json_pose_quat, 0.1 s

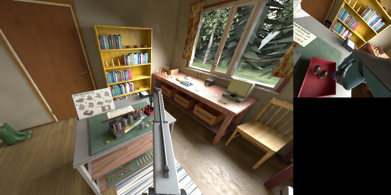R 759 -556 147, 0 0 -100, 94 -34 0, 16, tips 15 32 121, 24 61 122, 6 65 122, -8 29 64, -17 31 56. Base. Camera 24 112 798, 67 -54 -51, -63 -78 0
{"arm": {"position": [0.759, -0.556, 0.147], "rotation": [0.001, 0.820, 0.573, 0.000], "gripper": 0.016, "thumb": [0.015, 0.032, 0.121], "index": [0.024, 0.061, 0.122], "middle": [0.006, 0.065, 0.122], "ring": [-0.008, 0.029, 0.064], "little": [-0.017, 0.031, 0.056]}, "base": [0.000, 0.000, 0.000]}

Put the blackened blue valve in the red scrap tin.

{"arm": {"position": [0.759, -0.557, 0.142], "rotation": [0.004, 0.820, 0.573, -0.001], "gripper": 0.001, "thumb": [0.017, 0.047, 0.116], "index": [0.022, 0.054, 0.120], "middle": [0.006, 0.057, 0.119], "ring": [-0.008, 0.028, 0.063], "little": [-0.017, 0.031, 0.057]}}
